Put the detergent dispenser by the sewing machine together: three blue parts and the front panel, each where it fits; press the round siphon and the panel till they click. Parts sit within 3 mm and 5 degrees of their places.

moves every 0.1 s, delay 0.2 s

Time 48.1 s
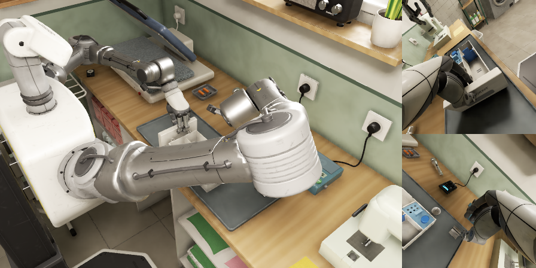C541 R539676435500600501565500576031t515527634i525574635m507575635r489544571e529587337 L479715501501600500438501578015t516465634i526435635m507434635r489453560e384661554

L500511498t505459480i495522491
L501512498t505458479
L501512499t506457479
L501509500t506457479
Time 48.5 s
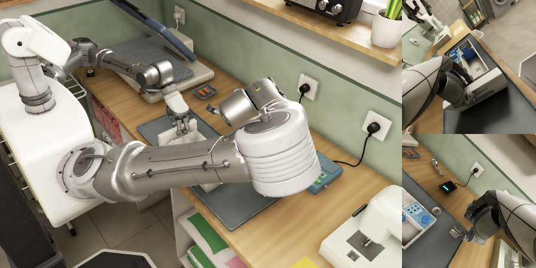C541 R538676435500600501565499576031t515527634i525574635m507575635r489544571e529587338 L479717501502600500438502578014t516467634i526436635m504436634r489453560e383662554

L500504500t506457479
L500499501t506457479
L499494501t506457479
L499492501t506457479
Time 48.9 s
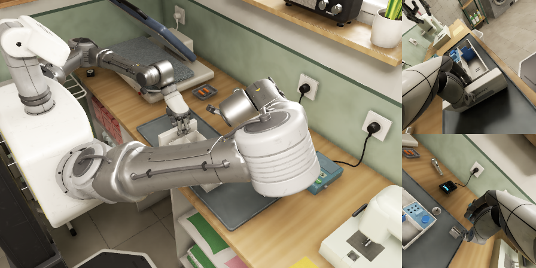C541 R538676435500600501565500576031t515527634i525574635m507575635r489544571e529587338 L479717500502600500438501578014t516467634i523437635m503436634r489453560e384662554

Lt505458479
Lt505458479i498522490
Lt505458480
Lt505459480
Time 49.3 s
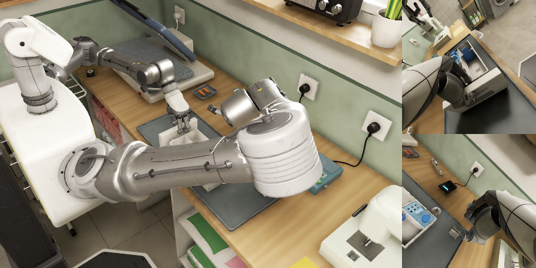C541 R539676435500600501566500576031t515527634i525574635m507575635r489544571e529587337 L479716501501600499438501578014t516466634i523436635m503436635r489453560e383661554

L499500500t505459480
L499504500t505459480
L499505500t502478493i500512496m502510496
Lt500499500i500499500m500500501
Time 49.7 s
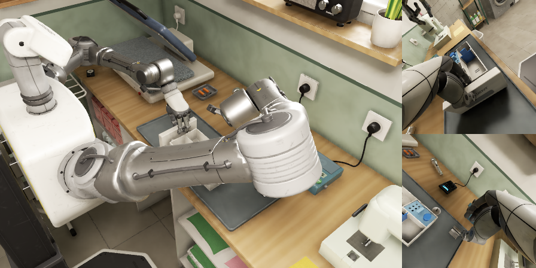C541 R539676435500600501565500576031t515527634i525574635m507575635r489544571e529587337 L479716501501600499438501578014t516466634i522436635m503436635r489453560e383661554

Lt500501500m500499500
Li499499500
Lt500500499m499499499
Li500499500m499499500
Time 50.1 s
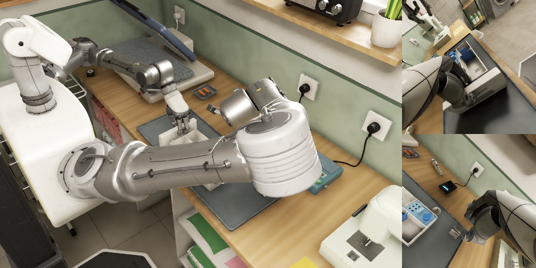C541 R538676435500600501565500576031t515527634i525574635m507575635r489544571e529587337 L479717501502600499438502578018t515469634i523434636m503434636r489453560e383662554

Lt499504500i500495500m499495500
Li501493500m502494500r500502505
Lt500502500i502495500m503495500
Li502498500m503498500r500501506
L499495499t500499500i502500500m502500500r500501506
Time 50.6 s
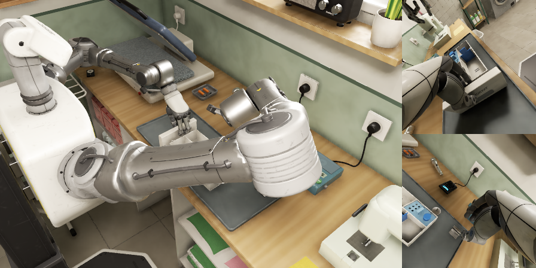C541 R539676435500600501565500576031t515527634i525574635m507575635r489544571e529587337 L479717501502600499437501578026t515472634i523429636m503430635r489454561e383662554

L499487499t500499500r500501505e503490502
L498477501r500501504
L495470502
L491464505t499504500i500496499m501496500
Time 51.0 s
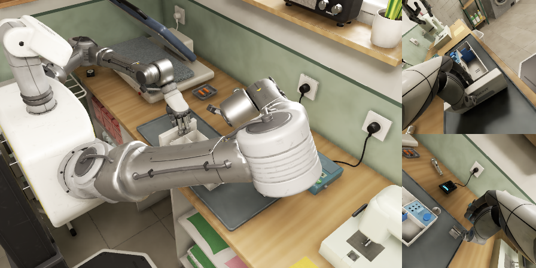C541 R539676435500600501565500576031t515527634i525574635m507575635r489544571e529587337 L479715501502600499437501578028t515472634i525427636m506428635r489456570e383660554

L486460509t499507500i500493499m501492500
L482459511t498510500i500490500m500489500
L481459511t498511500i500489501m500489501
L484464509t498511500i500489500m500489500
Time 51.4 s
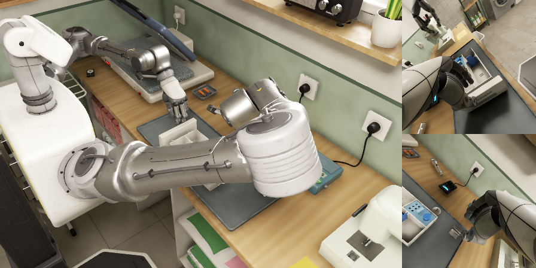C541 R539676435500600501565500576031t515527634i525574635m507575635r489544571e529587337 L475701503502600500437502578034t514475634i525424635m507424635r489456571e379651556

L488473507t498511500i500489500m500489500
L493484505t498511500i500489500m500489500
L497492502t498511500i500489500m500489500
Lt498511500i500489500m500489500
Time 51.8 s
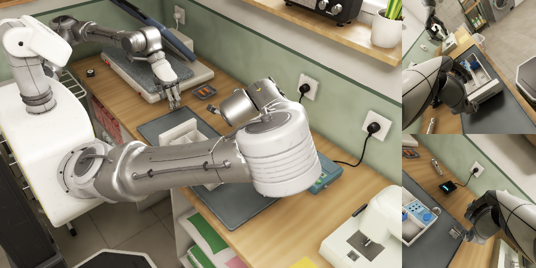C541 R538676435500600501565500576031t515527634i525574635m507575635r489544571e529587337 L469686507502600500437502578062t512488634i525410635m507410635r489456571e372641556

Lt498511500i500489500m500489500
Lt498510499i500490500m500490500
Lt499507499i500495500m500492500
Li500497499
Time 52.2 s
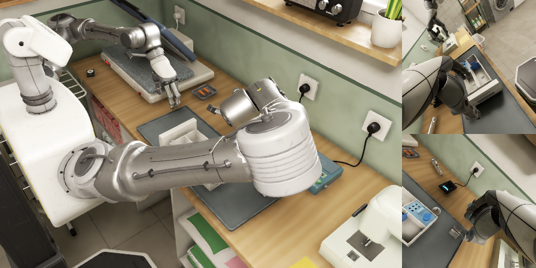C541 R539676435500600501565500576031t515527634i525574635m507575635r489544571e529587338 L468684508502600499437502578092t510503634i526395636m507395635r489456571e371640556

hold
hold
hold
hold
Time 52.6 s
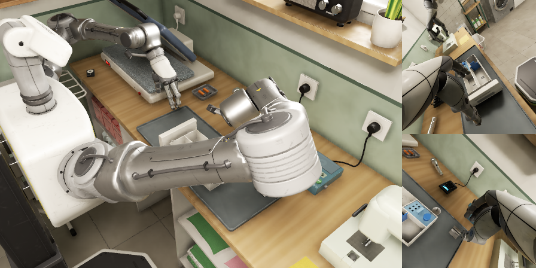C541 R539676435500600501565500576031t515527634i525574635m507575635r489544571e529587338 L468684508502600499437502578104t509510633i526389635m507388635r489456571e371640556

hold
hold
hold
hold
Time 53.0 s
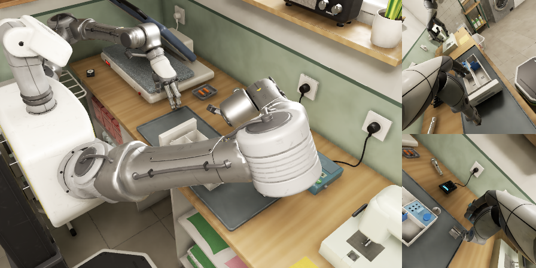C541 R539676435500600501565500576031t515527634i525574635m507575635r489544571e529587338 L468685508502600499437502578104t509510633i526388635m507388635r489456571e371640556

hold
hold
hold
hold
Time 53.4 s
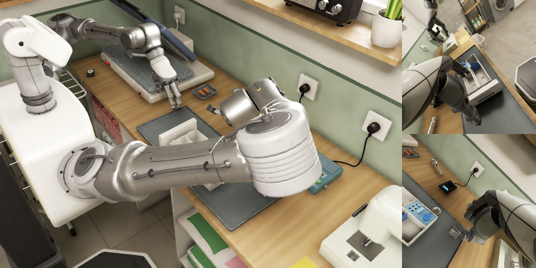C541 R539676435500600501565500576031t515527634i525574635m507575635r489544571e529587338 L468685508502600499437502578104t509510633i526388635m507388635r489456571e371640556

done
